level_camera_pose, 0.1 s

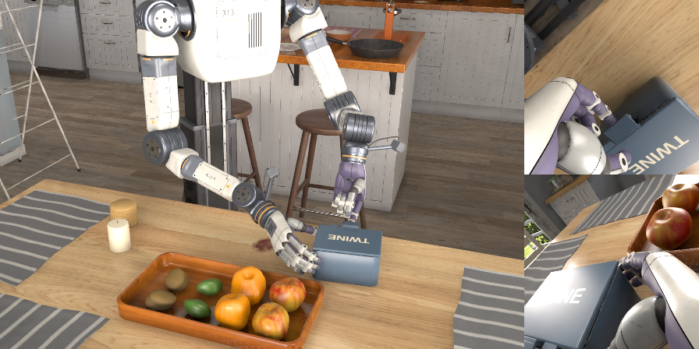R 133 707 1179, 91 38 -16, -18 0 -98, 96, tips 15 -15 121, 21 112 120, 4 110 123, -12 109 121, -28 106 101. L 208 662 1240, -30 47 -83, -16 -88 -44, 19, tips 15 -23 124, 16 -70 125, 7 -44 74, -10 -40 66, -21 -40 59. Base. Camera 1535, 0 40 91, 100 0 0
R533677545591538484482500402096t500500500i500500500m500500500r500500500l500500500 L552665560470547417484412456019t500500500i500500500m500500500r500500500l500500500 B500500500

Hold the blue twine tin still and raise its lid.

R533677545591538483482500402095t500503501i500497502r500498501l500498501 L552665560470547417484412456018i500501500l499500499
